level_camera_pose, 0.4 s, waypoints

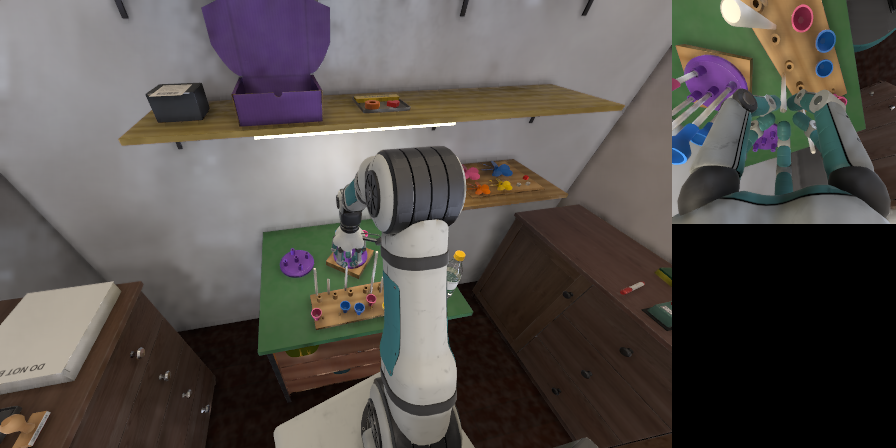R 44 670 584, 0 100 0, -95 0 -31, 24, tips 0 -20 147, 19 -6 146, 12 16 146, -12 16 146, -19 -6 146. Base. Camera 1669, 0 66 76, 100 0 0
R511667396500600500405500469024t500500500i500500500m500500500r500500500l500500500 B500500500

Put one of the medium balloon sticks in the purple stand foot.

R510675396500600500405500469024i501500500l499500500
